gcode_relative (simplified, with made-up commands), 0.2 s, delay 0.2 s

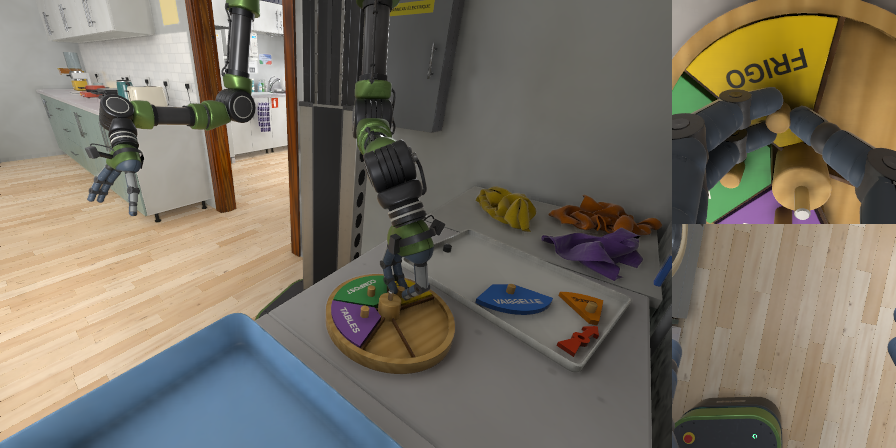R 571 -261 94, 45 -2 -89, 6 -100 5, 126, tips 0 -75 146, 12 74 147, -12 74 147. L 460 479 46, -9 -1 -100, 50 87 -6, 4, tips 0 11 145, 12 -10 146, -12 -11 146. Base. Camera 949 590 417, -79 -42 -44, -49 87 3

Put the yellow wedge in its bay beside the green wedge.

T2 G91 G1 X0.0 Y0.6 Z9.9 A0.0 B-0.2 C0.0 S13.0
T2 M100 (thumb) 0.0 3.4 0.2
T2 M100 (index) 0.0 -2.8 0.2
T2 M100 (middle) 0.0 -2.9 0.2
